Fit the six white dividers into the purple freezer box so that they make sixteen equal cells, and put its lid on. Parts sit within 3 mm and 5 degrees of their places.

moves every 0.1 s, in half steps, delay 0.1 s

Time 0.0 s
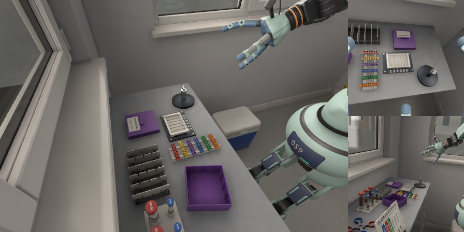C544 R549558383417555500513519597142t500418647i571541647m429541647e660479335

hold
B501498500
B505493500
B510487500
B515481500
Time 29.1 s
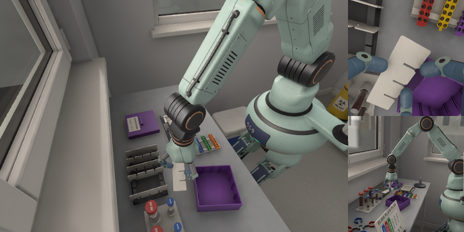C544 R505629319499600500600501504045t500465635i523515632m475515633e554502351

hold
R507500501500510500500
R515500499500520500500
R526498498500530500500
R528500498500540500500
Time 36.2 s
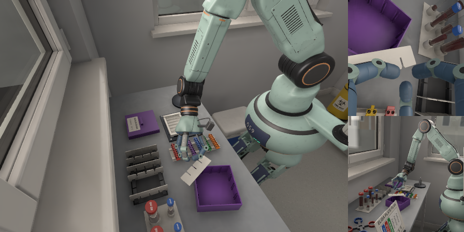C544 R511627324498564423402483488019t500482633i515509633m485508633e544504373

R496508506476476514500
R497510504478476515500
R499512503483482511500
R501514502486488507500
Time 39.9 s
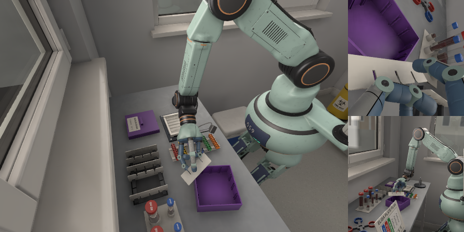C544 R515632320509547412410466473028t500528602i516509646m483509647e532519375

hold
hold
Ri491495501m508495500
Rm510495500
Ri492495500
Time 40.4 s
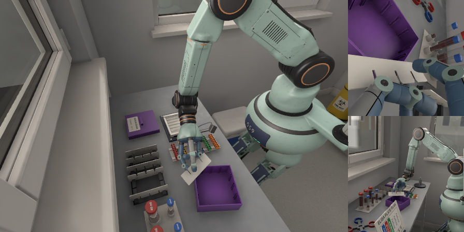C544 R515632320509547412410466473028t500528602i516509646m483509647e532519375

hold
Ri498499499
Ri497499499m502498499
Ri496499498m503498498
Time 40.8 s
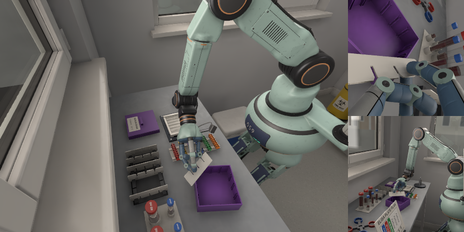C544 R515632320509547412410466473016t500528602i509504647m492505647e532519375

Rt500500499i495498498m503498498
Ri494499497m504498497
hold
Rt500500501m505500498
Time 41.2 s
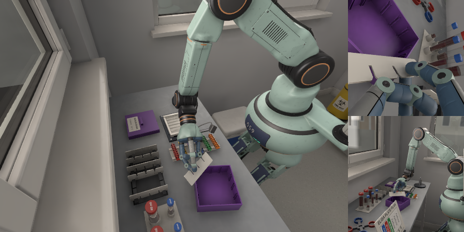C544 R515632320509547412410466473014t500528602i507503647m492503646e532519375

hold
R500496500
R500476500
R502456499
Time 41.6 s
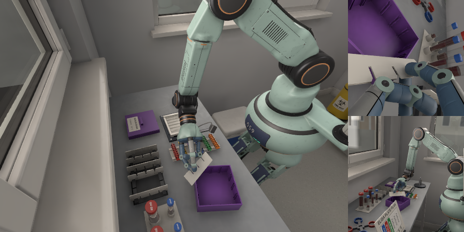C544 R515632320509547412410466473014t500528603i507503646m492503646e533518375

R502458499504492509500
R500466500507484519500
R502472499509480522500
R505474497511478523500
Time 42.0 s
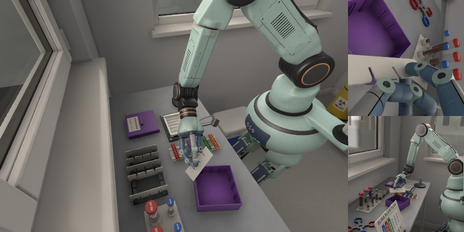C544 R516623320511550414414461467014t500528603i507503646m492503646e539510374

R511476495513476527500
R513478496511478528500
R517482494510478526500
R521486492510476526500
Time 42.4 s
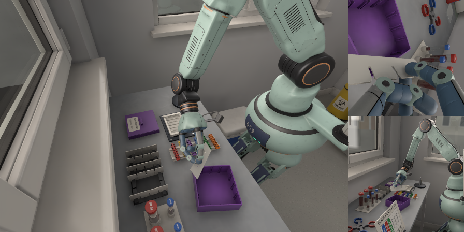C544 R518618319514560421430449450014t500528603i507503646m492503646e547502372

R523490493513476527500
R523492493513476527500
R523496493510478526500
R525498492510478526500
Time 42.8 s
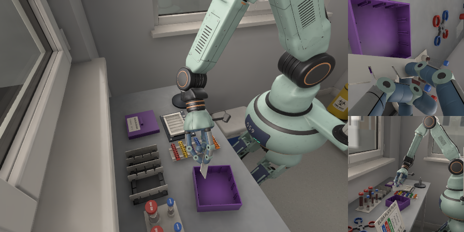C544 R522616318514569429452442434014t500528603i507503646m492503646e555496370

R525498492513476527500
R525498492513476527500
R525500492511478528500
R525500492510478526500
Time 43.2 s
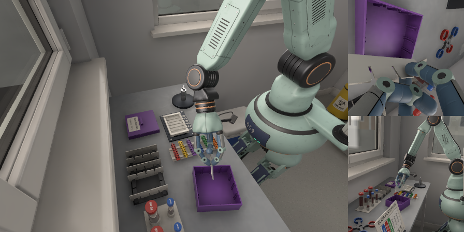C544 R528616317510578438477441422014t500528603i507503646m492503646e563491368

R523504493512476525500
R519506493511478523500
R512504497507488514500
R504502500503496505500
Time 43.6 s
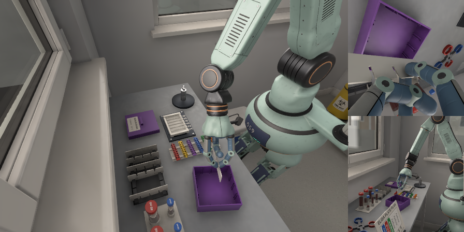C544 R532616315505584446499445416014t500528603i507503646m492503646e569488366

R500500500
hold
hold
R500514487499502503500
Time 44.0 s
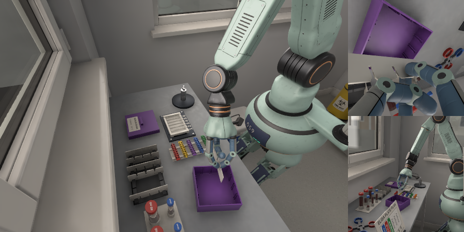C544 R533617315503585447505447415014t500528603i507503646m492503646e570487366

R500528469499504503500
R499534461500504504500
R499534461498504505500
R499530467
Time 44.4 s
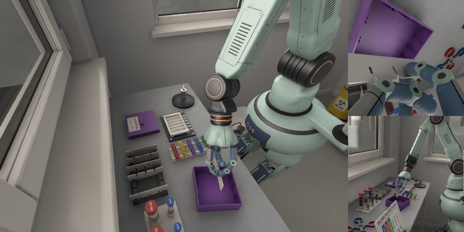C544 R533622310501585447504447415014t500528603i507503646m492503646e566490362

R499522476499502503500
R499512485
hold
hold
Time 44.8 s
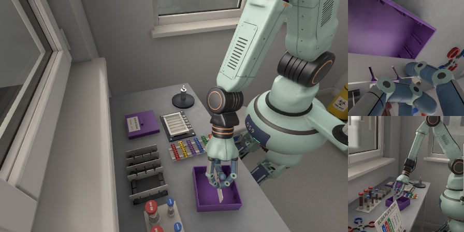C544 R533627304498585447504447415014t500528603i507503646m492503646e563494357

hold
R501504502499500503500
R503510501
R502510499498500501500
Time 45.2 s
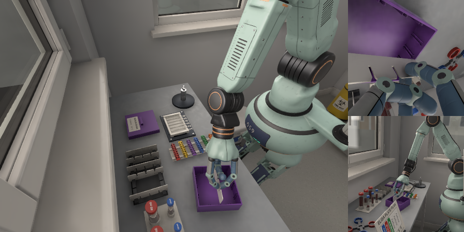C544 R533627304497584447505447416014t500528602i507503646m492503646e562494357

R499506498496500500500
R499504503491500500500
R500508504488500499500
R499512503
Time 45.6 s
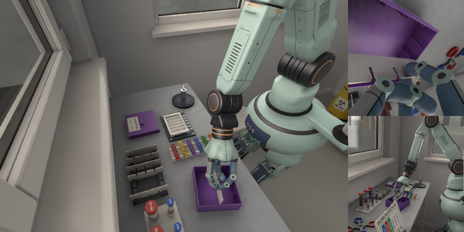C544 R533629304497582443505443418014t500528603i507503646m492503646e560495357

R500516500
R500522500
R500528500
R500528500
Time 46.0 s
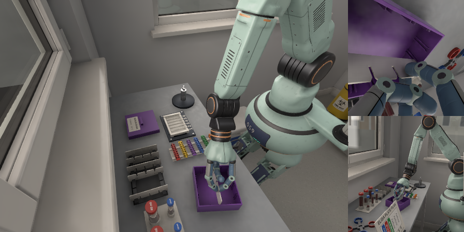C544 R533633304498581441505441419014t500528603i507503646m492503646e556498356

R500526500
R498520501
R498512501
R500506500
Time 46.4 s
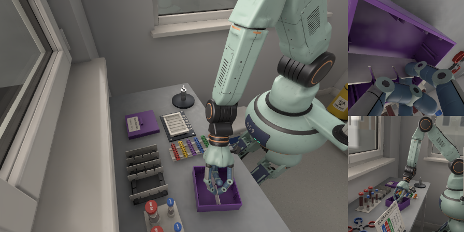C544 R533638305498581441505441419014t500528603i507503646m492503646e552503353

R499502498501500497500
hold
R500500500500500500500
hold
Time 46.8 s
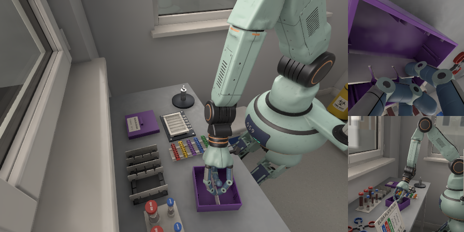C544 R533639304499581442504442419014t500528603i507503646m492503646e551503353

hold
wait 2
Ri509505500m492505500
Rm491505500
Ri509505499m491505499
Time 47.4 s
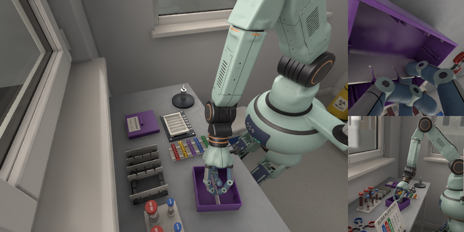C544 R533639304498581441504442419015t500528603i508504646m492504646e551503353

Ri505503500m496502500
Ri500501501m501500501
Rt500500499i498499501
Rt500500498
